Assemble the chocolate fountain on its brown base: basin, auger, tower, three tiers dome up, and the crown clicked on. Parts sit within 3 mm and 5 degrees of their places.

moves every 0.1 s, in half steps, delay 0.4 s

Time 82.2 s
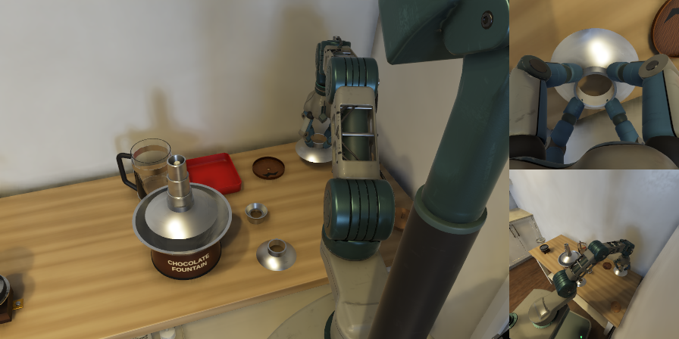C540 R552703530500600500441500581046t500468657i534500657m500533658r468500657e551617461

R451450451
R443452443
R441452441
R443454441
R441454441
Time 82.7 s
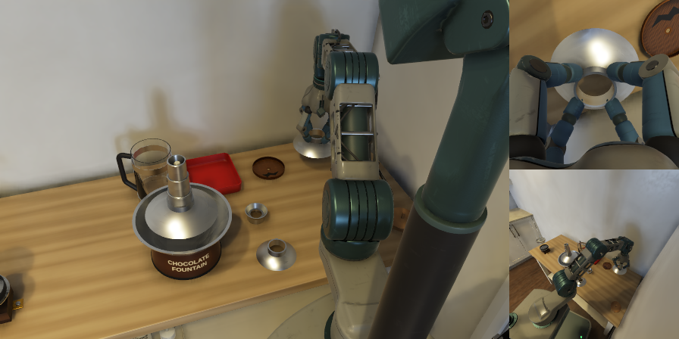C540 R549696526500600501441500581046t500468657i534500657m500533658r468500657e549611457

R441454441
R441454443
R441454443
R441456441
R441456441
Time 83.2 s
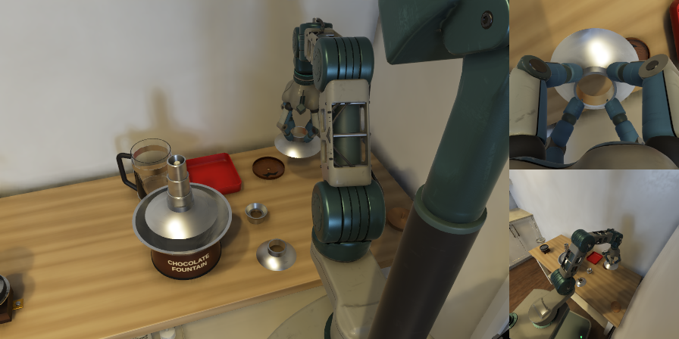C540 R534684511500600501441499581046t500468657i534500657m500533658r468500657e541597442

R441454443
R441454443
R441454441
R441454441
R441454443i477501491m501475489r522501491
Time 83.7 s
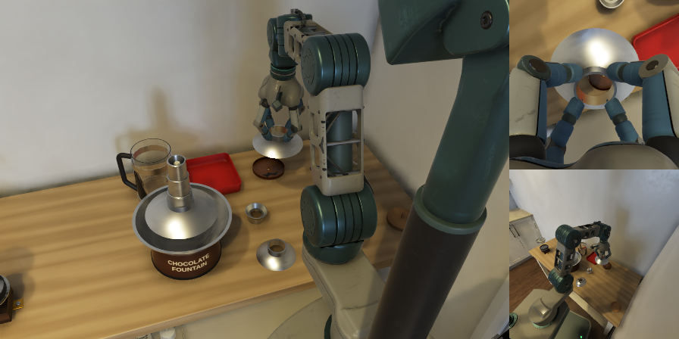C540 R518672495500600501441499581046t500468657i534500657m500533658r468500657e535590426

R441456443i477501491m501475489r522501491
R441456443t500514495i477501491m501475489r522501491
R441454443i477501490m501475489r522501490
R441454443i477501490m501476489r522501490
R441456441i477501490m501476489r522501490
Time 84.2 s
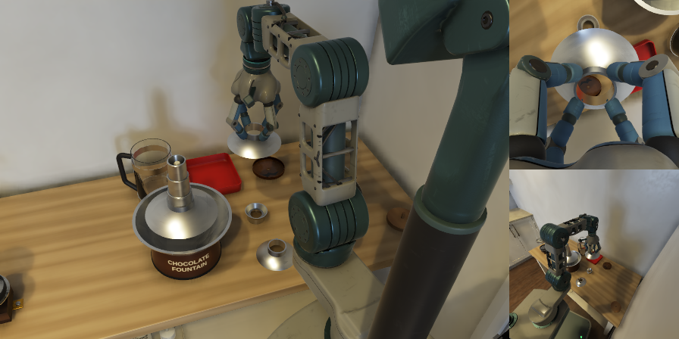C540 R503660479500600501441500581046t500468657i534500657m500533658r468500657e530586413

R445458445i477501491m501476490r522501491
R461468459i477501491m501476490r522501491
R477480475i477501491m501476490r522501491
R482486484i477501490m501476489r522501490
R482486484i477502490m501476489r522502490
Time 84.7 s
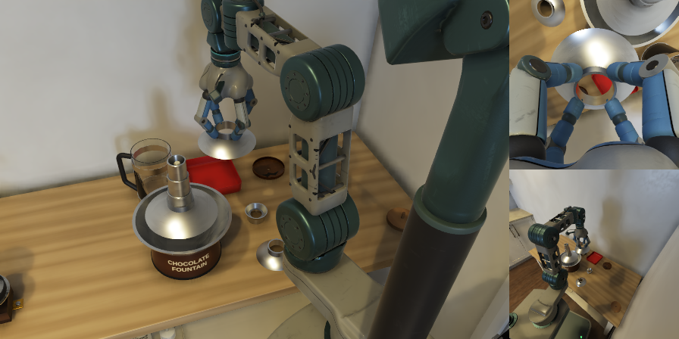C540 R487648464500600501441500581046t500468657i534500657m500533657r468500657e526585403

R482486484i477502491m502476490r522502491
R482486486i477502491m502476490r522502491e500498502
R480484482i477502491m502476490r522502491e502498504
R469472467i477502491m502476490r522502491e492498494
R451462449i477502490m502476489r522502490
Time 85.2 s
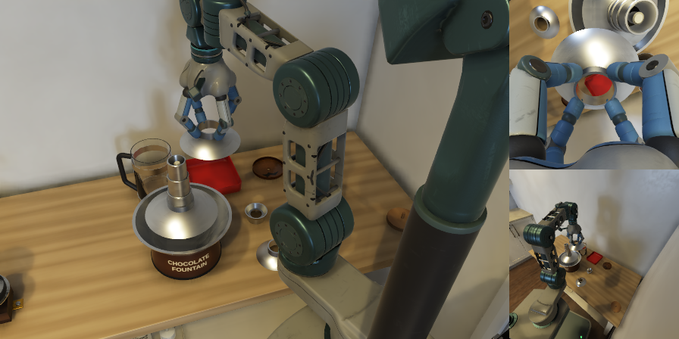C540 R480642456500600500441500581046t500468657i534500657m500533657r468500657e524585400

R441476441i477502490m502476489r522502490
R445498445i477502491m502476490r522502491
R467516465i477502491m502476490r522502491
R484526486i477502491m502476490r522502491e500500502
R494530498i477502491m502476490r522502491e509502526
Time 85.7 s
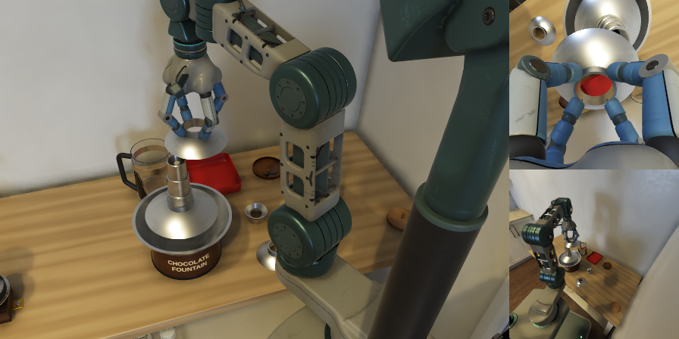C540 R472636448500600500441500581046t500468657i534500657m500533657r468500657e522585398

R500522500i477502490m502476489r522502490e511502530
R502514498i477502490m502476489r522502490
Ri477502491m502476490r522502491
Ri477502491m502476490r522502491
Ri477502491m502476490r522502491
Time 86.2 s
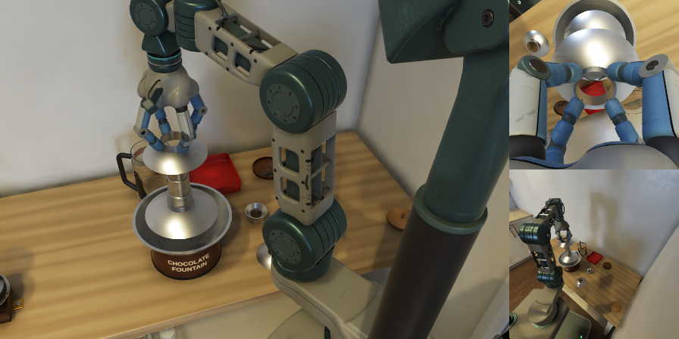C540 R464639440501600501441500581046t500468657i534500657m500533657r468500657e520585398

Ri477502490m502476489r522502490
R498502502i477502490m502476489r522502490e502502518
R496510502i477502491m502476490r522502491e505508560
R502520502i477502491m502476490r522502491e506516584
R508526500i477502491m502476490r522502491e504520576
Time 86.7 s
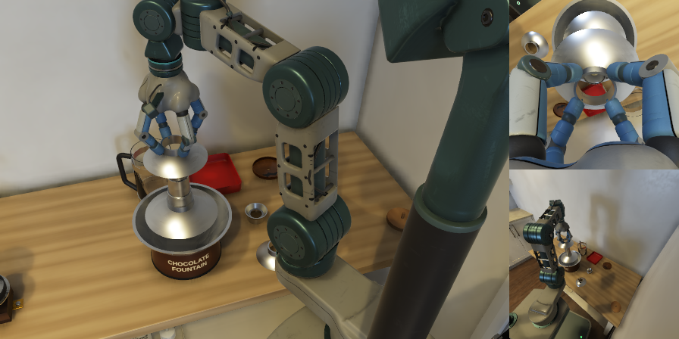C540 R464641440501600500441500581046t500468657i534500657m500533657r468500657e521585400

R506534498i477502490m502476489r522502490e504528568
R502542498i477502490m502476489r522502490e503538564
R502548500i477502491m502476490r522502491e503544552
R502550500i477502491m502476490r522502491e503546536
R502548498i477502491m502476490r522502491e505546524
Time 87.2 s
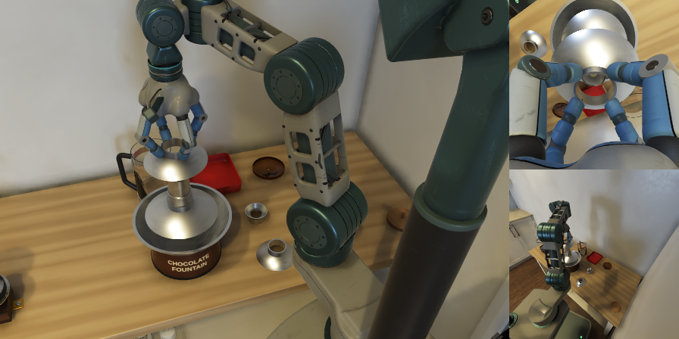C540 R464644440501600501441499581046t500468657i534500657m500533657r468500657e521588414

R500538498i477502490m502476489r522502490e504538514
R500530500i477502491m502476489r522502490e504530508
R500538500i477502491m503476489r522502490e504538508
R502548500i477502491m503476490r522502491e504546508
R502542500i477502491m503476490r522502491e504542504
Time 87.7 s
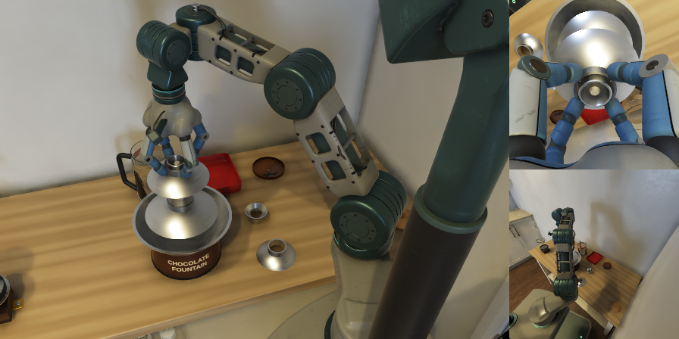C540 R464654440501600501441500581046t500468657i534500657m500533657r468500657e522600426

R500528500i477502490m503476489r522502490e506528500
R500514500i477502491m503476489r522502490
Ri477502491m503476489r522502490
Ri477502491m503476490r522502491
Ri477502491m503476490r522502491
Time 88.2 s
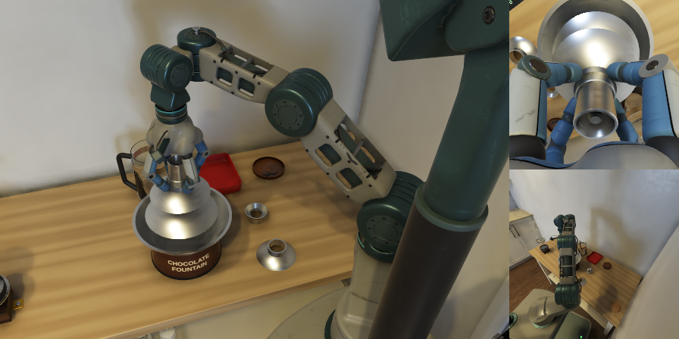C540 R464665440501600501441500581046t500468657i534500657m500533657r468500657e522610428

Rt500511496i483502494m502482493r517502493
Rt500504499i494501498m501494498r506501498
Rt500499500i501500500m500501500r499500500
Rt500497500i503500500m500503500r497500500
Rt500495500i505500500m500505500r495500500
R500502500t500489500i510500500m500510500r489500500
Rt500491500i508500500m500508500
Rt500495500i504500500m500505500r494500500
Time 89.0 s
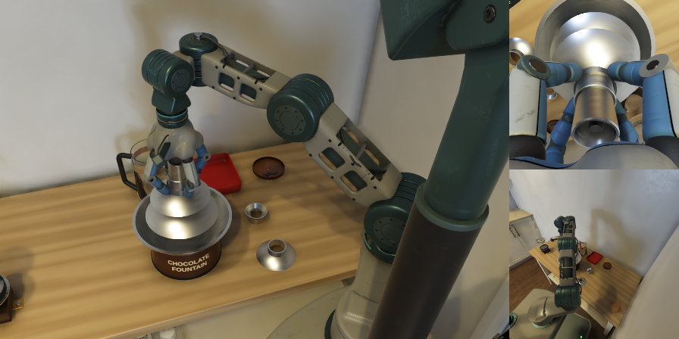C540 R464668440500600501441500581048t500467657i535500657m500534657r467500657e523612427

Rm500501500
hold
hold
hold
R500482500
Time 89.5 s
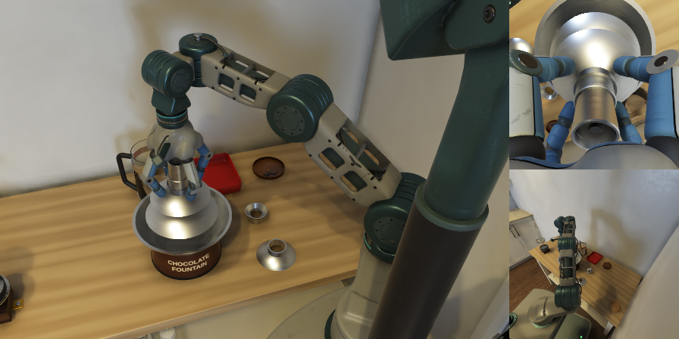C540 R464668440500600501441500581068t500457657i544500657m500544658r457500657e523612427

R500464500
R500450500
R500444500
R498440500
R498440500
R498440500
R500444500e505442442
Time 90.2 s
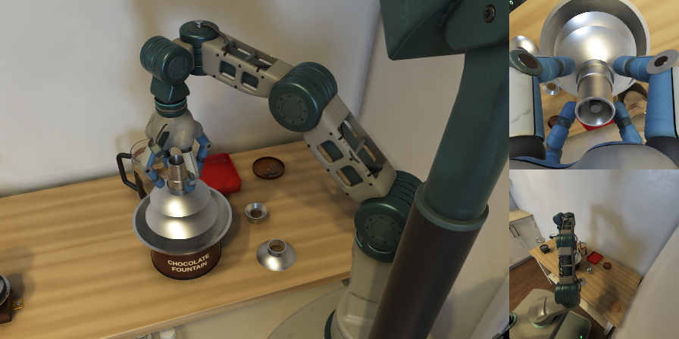C540 R464662440500600500441500581068t500457657i544500657m500544658r457500657e524606426

R500454500e502456430
R498466500e492470420
R498472502e482480416
R500480498e485490442
hold
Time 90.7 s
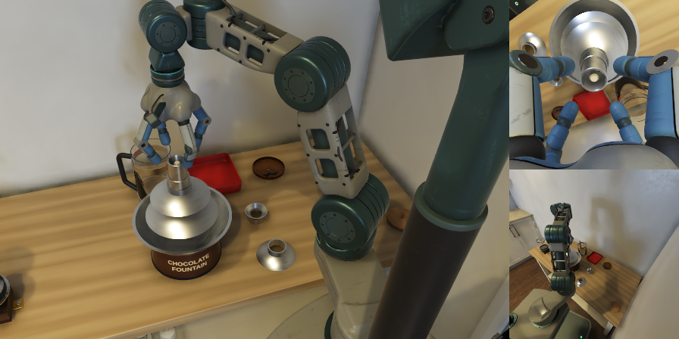C540 R464645440500600500441500581068t500457657i544500657m500544658r457500657e525590418

hold
hold
hold
R500498500
R506500502
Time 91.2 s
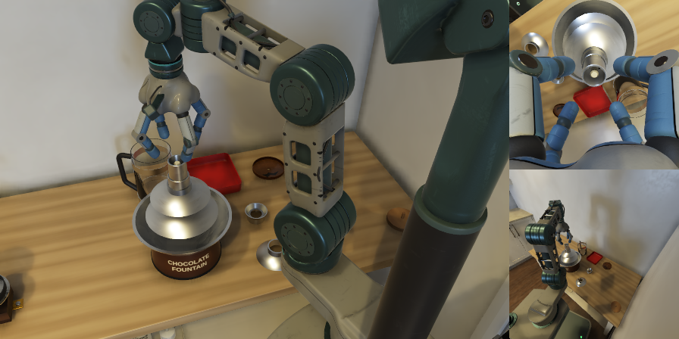C540 R464641439500600500441500581068t500457657i544500657m500544658r457500657e523585402

R518502504
R540504505498498500500
R568506508e564496495
R594510508498496502500e592496492
R616516507498494502500e608500486
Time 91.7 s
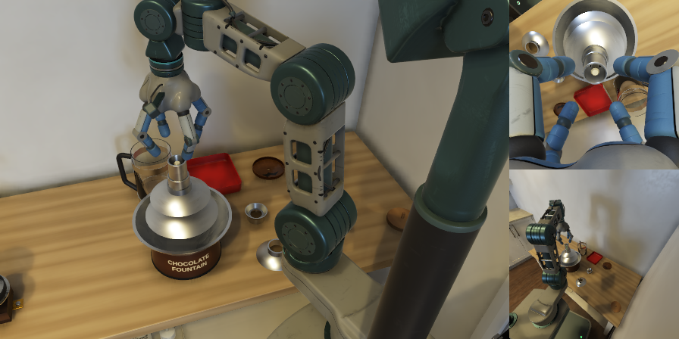C540 R464641439500600500441500581068t500457657i544500657m500544658r457500657e523585402

R626522501500494500500e615504479
R630528495500494500500e617508473
R628528491500494500500e611510469
R614526489500496498500e595510468
R592524488e575510472
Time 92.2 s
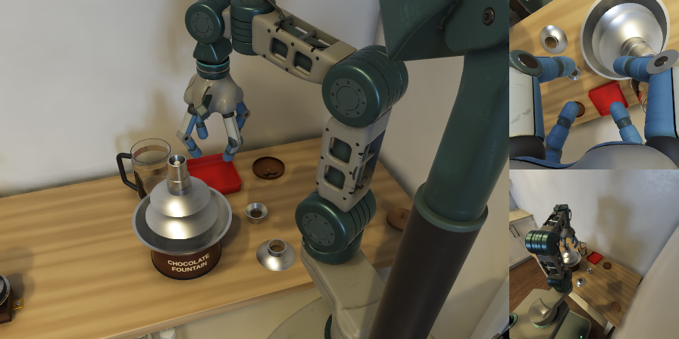C540 R484643441499600499439500579068t500457657i544500657m500544658r457500657e542584400

R562518489500498498500e552508479
R534510495500498498500
hold
R500500500
hold
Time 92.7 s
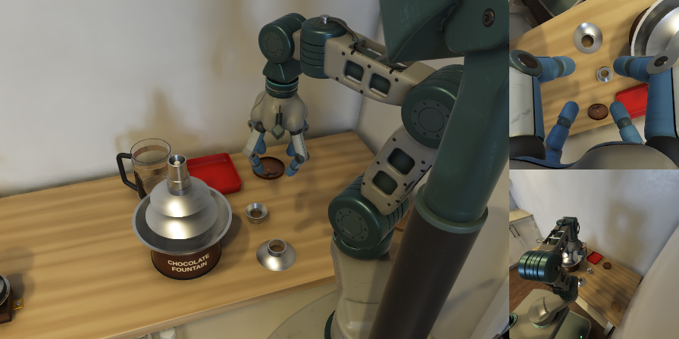C540 R516651439499600500435499576068t500457657i544500657m500544658r457500657e569587392

hold
R498524500i499500500m500499500
R498552500
R500580500
R500598500
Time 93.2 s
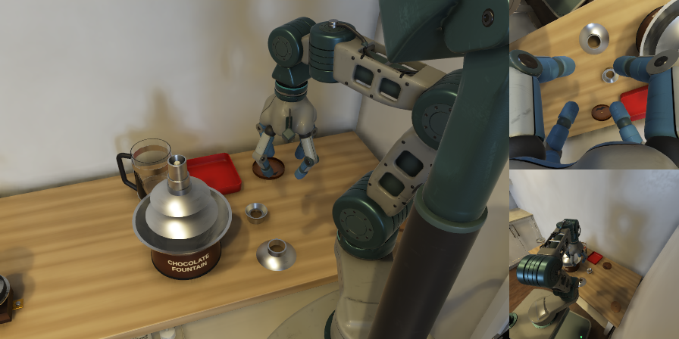C540 R519651439500600500435500576068t500457657i544500657m500544658r457500657e573588390

R500610500
R500612500e477488531
R502612500e473486547
R502610500e465488559
R500610500e453496565
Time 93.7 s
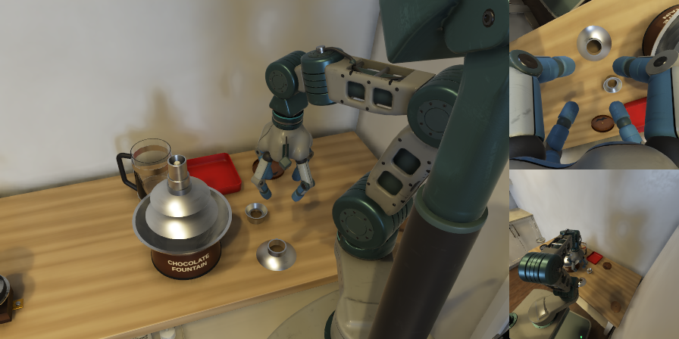C540 R519670439500600500435500576067t500457657i543500657m500543658r457500657e572587392

R500606498e447508563
R500586498e453514551
R500558500e465514535
R500530500e484510518
hold
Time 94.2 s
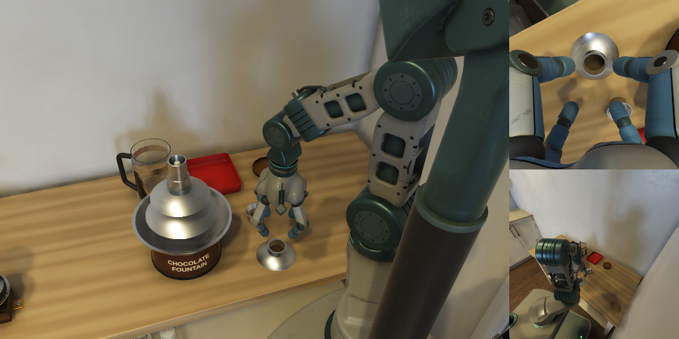C540 R519700439501600500435501576067t500457657i543500657m500543658r457500657e561584405

hold
hold
R500516500m500499500
R500532500t500504499i494500499m500493498r506500499
R500534500t500503500i497500500m500497500r503500500e482516518
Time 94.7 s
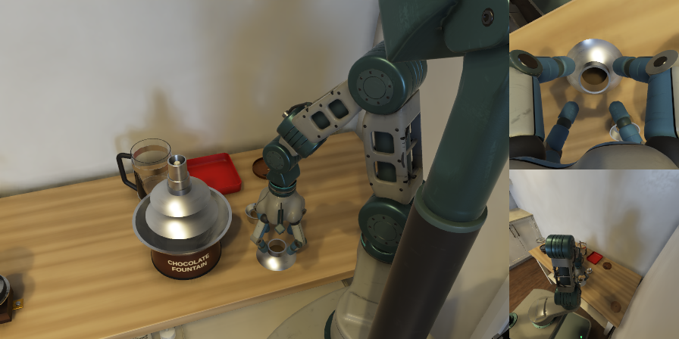C540 R519711439500600500435500576067t500457657i543500657m500543658r457500657e554587413

R500526500t500506499i492500498m500492498r508500498e488516514
R502514498t500499500i501500500m500501500r500500501e496512506
R498506500t500505499i492500498m500492498r509500498e498504502
Rt500499501i503500501m500503501r498500501
Rt500503501i498500501m500498501r503500501
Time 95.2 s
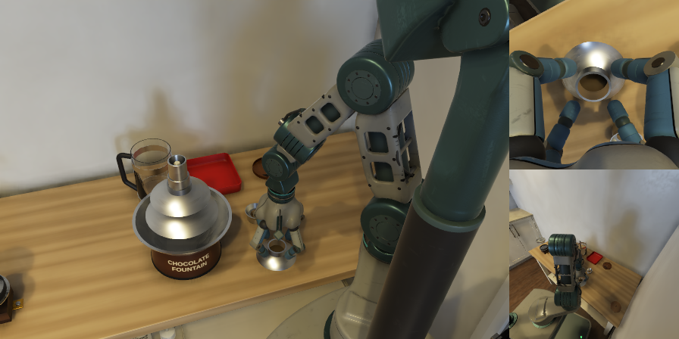C540 R519716439500600500435500576060t500460657i540500657m500539657r460500657e550589416

Rt500503501i499500502m500499502r502500501
Rt500505500i497500501m500497501
Rt500505500i496500500m500496500r505500500
Rt500505500i495500500m500495500r505500500
Rt500505500i495500500m500495500
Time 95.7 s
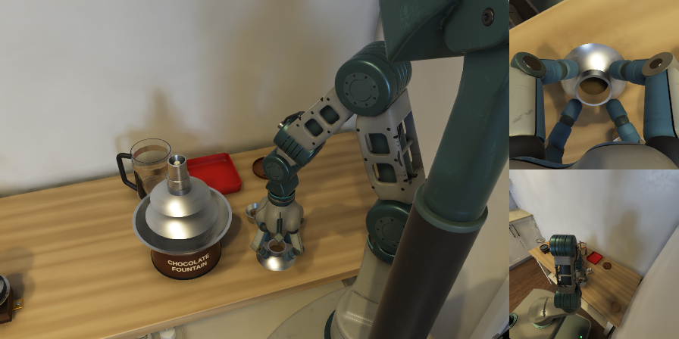C540 R519718439500600500435500576055t500462657i537500657m500536657r464500657e549591417

Rt500505500i495500500m500495500r505500500
Rt500503499i496500499m500496499r504500499
Rt500508497i488500495m500487495r513500495
Rt500513494i480500491m500479491r521500491
R500498500t500515493i477500489m500476489r523500489
R500488500i478500490
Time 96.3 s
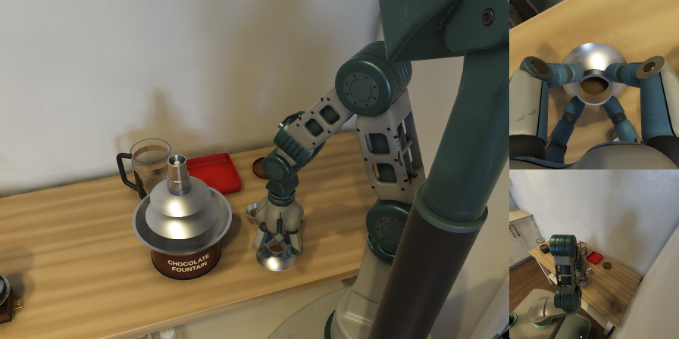C540 R519717439500600500435500576042t500470658i531500658m500531658r470500658e549591417

R500476500m500477489
R502460500
R500450500
R500454500
R500464500
R500480500
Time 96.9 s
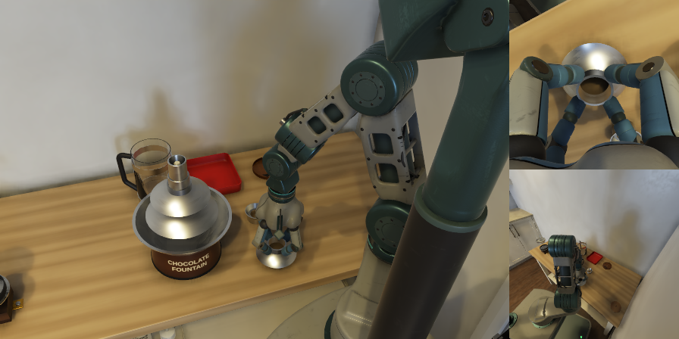C540 R519714439500600500435500576040t500471657i530500657m500530657r471500657e551590416

hold
hold
hold
R500476500
R500450500
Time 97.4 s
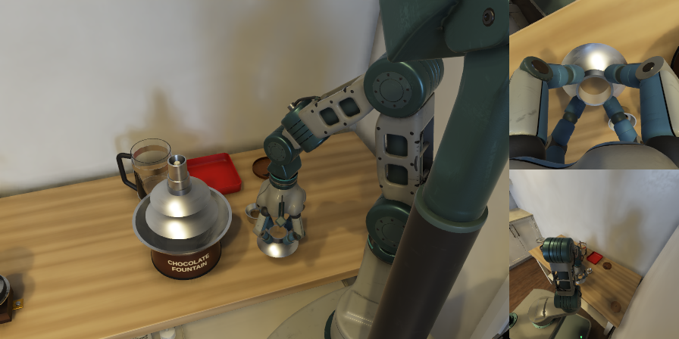C540 R519705438500600500435500576040t500471657i530500657m500530657r471500657e559586410

R500422500
R500402500
R500392500
R498390500
R490392502
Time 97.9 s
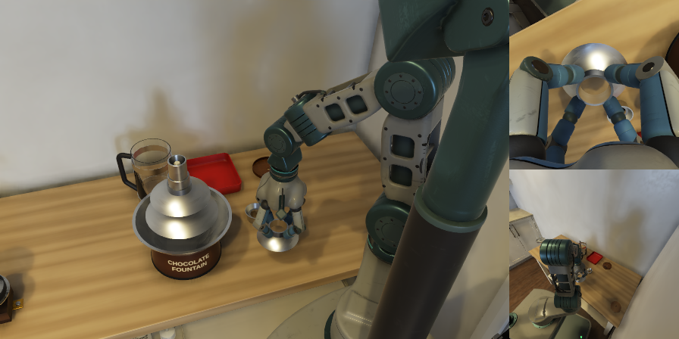C540 R519698438500600500435500576040t500471657i530500657m500530657r471500657e562585408

R478394502
R460400501
R442410501
R422426502
R408440504
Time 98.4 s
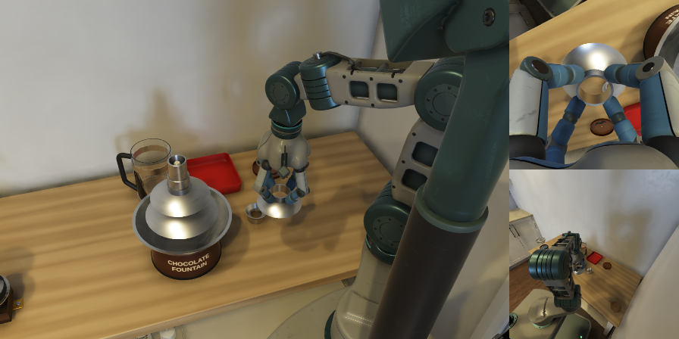C540 R518669439499600500435499576040t500471657i530500657m500530657r471500657e575584399

R398454504e419502542
R392462502
R394468502
R392468504
R392470504
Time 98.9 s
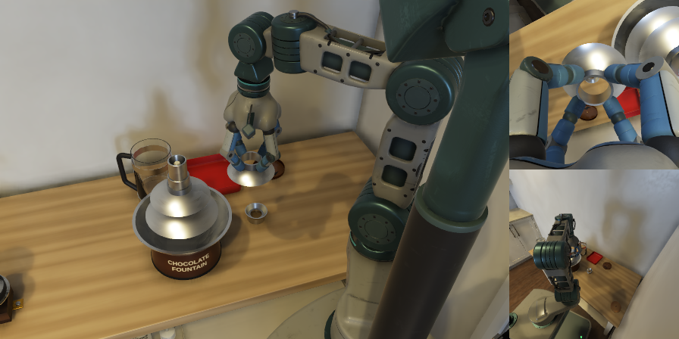C540 R499649439500600500435500576040t500471657i530500657m500530657r471500657e565584403

R402476502
R428500500e434520518
R460520501e468518513
R488520502t500513495i478501490r522501490
hold
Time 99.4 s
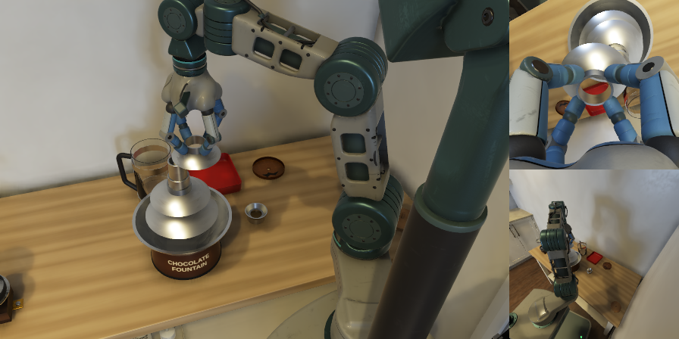C540 R471640439500600500435500576040t500471657i530500657m500530657r471500657e539587411

hold
hold
hold
hold
R500512500
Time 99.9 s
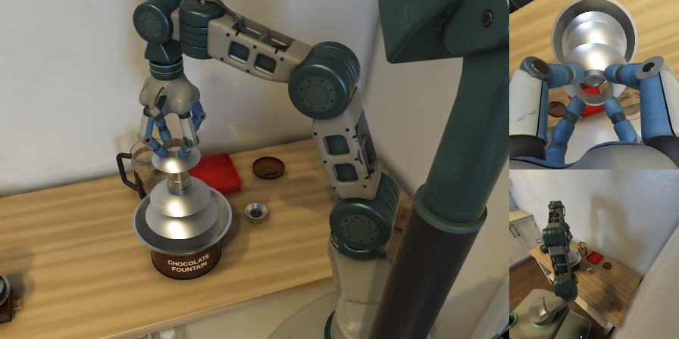C540 R464642439500600500435500576040t500471657i530500657m500530657r471500657e530590414

R500524500
R500528502
R500524500
R500524500
R500526500
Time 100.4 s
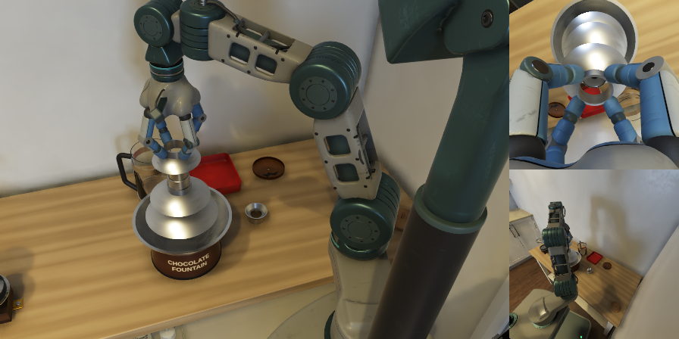C540 R464644440500600500435500576040t500471657i530500657m500530657r471500657e530590414

R500532500
R500538500
R500532500
R500522500
R500510500
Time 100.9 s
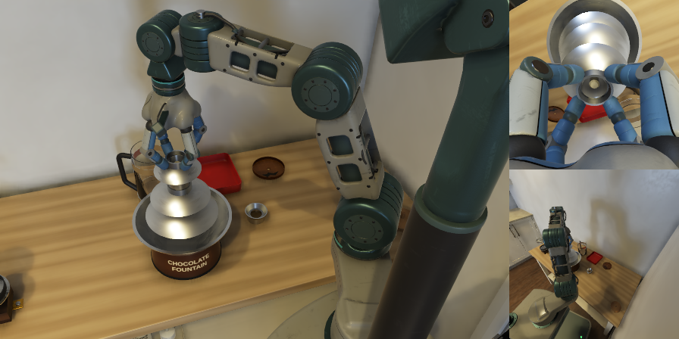C540 R464651440500600500435500576040t500471657i530500657m500530657r471500657e531590414

hold
hold
Rt500507498i488501496m500488496r511501496
Rt500501500i501500500m500501500r501500500
Rt500498500i502500500m500502500r498500500
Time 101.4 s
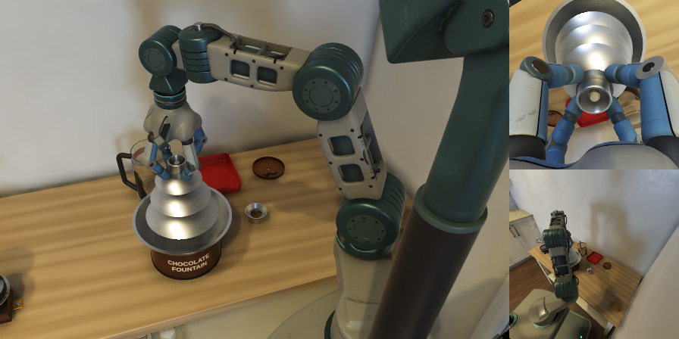C540 R464657440500600500435500576040t500471657i530500657m500530657r471500657e531591414

R500502500t500496500i504500500m500504500r496500500
Rt500491500i508500500m500508500r490500500
Rt500491500i508500500m500509500r490500500
Rt500494500i505500500m500506500r493500500
Ri502500500r498500500
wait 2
R500478500
